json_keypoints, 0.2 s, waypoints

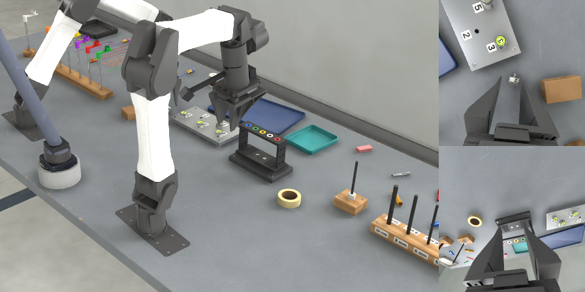R 308 -255 162, 16 0 -99, 1 100 0, 42. L 418 120 28, -13 -37 -92, -89 46 -6, 40. Camera -579 -1245 885, 57 65 -51, 76 -65 3
{"right": {"points": [288.7, -255.2, 280.1, 308.2, -286.2, 161.7, 308.7, -224.1, 161.8]}, "left": {"points": [433.4, 164.8, 138.3, 391.4, 133.9, 26.2, 444.5, 106.4, 29.8]}}

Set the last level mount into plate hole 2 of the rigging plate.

{"right": {"points": [288.8, -255.2, 280.0, 308.2, -286.1, 161.6, 308.7, -224.0, 161.7]}, "left": {"points": [434.1, 164.6, 128.4, 389.2, 134.3, 17.2, 442.4, 106.8, 19.3]}}
